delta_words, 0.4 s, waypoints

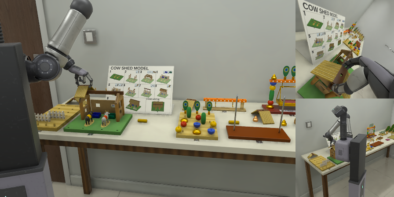R -341 321 1217, 3 98 17, 98 0 -19, 52, tips 13 7 104, 20 71 105, 5 71 105, -9 35 49. Base. Camera 1296, -1 32 95, 100 3 0

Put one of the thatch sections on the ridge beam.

R right 2 down 6 away 1 tipaway 1 cw 2 close 14t500507500i500497500m500497500r500500500 B500500500
